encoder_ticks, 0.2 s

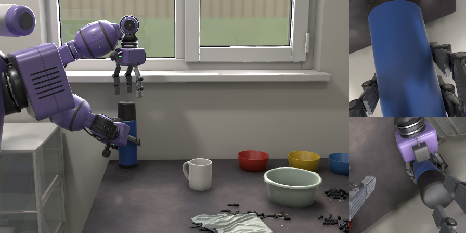R joints 124 8 81 101 87 114 151, 540 -400 314, 0 0 -100, 80 60 0, 98. L joints 119 -2 -100 70 -159 70 -74, 614 -379 100, 83 -30 -47, 34 94 0, 73. Torso joints 347. Camera -1140 -530 602, 97 -2 -22, -2 -100 0
3461,2136,2965,3198,3041,3340,3763,98,3396,2029,915,2839,240,2841,1211,73,347

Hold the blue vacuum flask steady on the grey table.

3460,2136,2965,3198,3041,3340,3764,98,3396,2030,914,2839,240,2841,1212,56,347
